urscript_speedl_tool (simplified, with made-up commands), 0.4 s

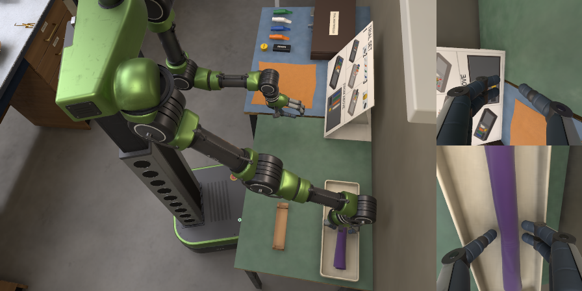R 234 1359 357, 15 99 -3, 97 -15 -18, 40, tips 0 -29 145, 12 28 146, -12 28 146. L 118 1291 832, 70 69 -16, -68 72 16, 30, tips 0 24 145, 12 -23 146, -12 -23 147. Base. Camera 2207, -15 87 48, 99 17 0

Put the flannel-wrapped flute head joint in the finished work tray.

right: speedl(in_tool([-0.001, 0.008, -0.053, -0.13, 0.05, 0.01]), a=5)
right: rq_move(169)
right: set_thumb([0.000, 0.000, 0.000])
right: set_index([0.000, 0.000, 0.000])
right: set_middle([0.000, 0.000, 0.000])
left: speedl(in_tool([0.000, 0.000, 0.000, 0.00, 0.00, 0.00]), a=5)
left: rq_move(194)
left: set_thumb([0.000, 0.000, 0.000])
left: set_index([0.000, 0.000, 0.000])
left: set_middle([0.000, 0.000, 0.000])
set_base([0.000, 0.000, 0.000])
